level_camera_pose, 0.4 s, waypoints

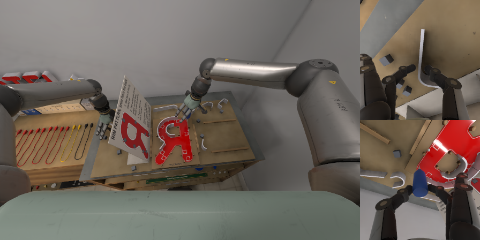R 51 570 463, -18 97 16, -72 -2 -69, 28, tips 0 -23 144, 23 84 143, 0 23 146, -23 77 145. L -424 681 419, -6 100 -7, 62 9 78, 18, tips 0 19 145, 23 -100 131, 0 -17 146, -23 -103 129. Base. Head 0 55. Camera 728, 0 82 57, 100 0 0
R513643366482597516428498431028t500500500i500500500m500500500r500500500 L394670355494600493562509578018t500500500i500500500m500500500r500500500 B500500500 E500500

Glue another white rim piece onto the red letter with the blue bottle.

R512644366482597517428498431014t500508497i500505496m500487495 L394671355494600493562509578009t500495500i500497498m500504500r500499499
